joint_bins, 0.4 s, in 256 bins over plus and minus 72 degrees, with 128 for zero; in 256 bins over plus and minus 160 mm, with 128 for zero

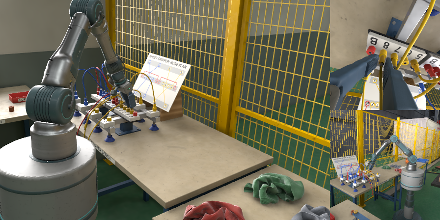R joints -50 40 100 -36 23 68, 496 463 1012, 40 12 -91, -22 97 3, 18. Torso joints 292. Base. Camera -117 -1101 1599, 44 83 -34, 89 -45 4

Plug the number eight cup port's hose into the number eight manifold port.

129 127 128 131 129 124 52 128 128 128 128
